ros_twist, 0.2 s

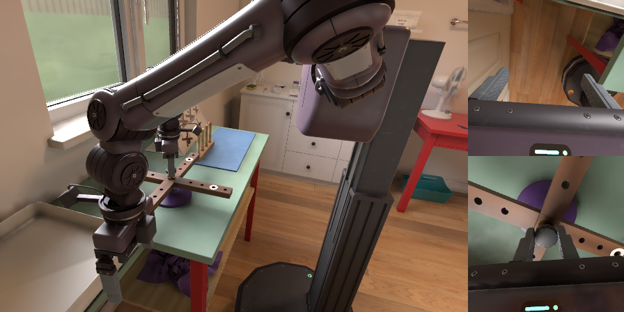R 514 40 106, 0 0 -100, -38 93 0, 32. L 424 464 155, 0 0 -100, 0 -100 0, 110. Base. Camera 212 782 568, 11 -89 -45, -98 -16 7

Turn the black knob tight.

right_twist: {linear: {x: 0.000, y: 0.000, z: 0.000}, angular: {x: -0.03, y: -0.01, z: -2.06}}
right_gripper: {position: 0.000}
left_twist: {linear: {x: 0.000, y: 0.000, z: 0.000}, angular: {x: 0.00, y: 0.00, z: 0.00}}
left_gripper: {position: 0.110}
cmd_vel: {linear: {x: 0.000, y: 0.000}, angular: {z: 0.00}}
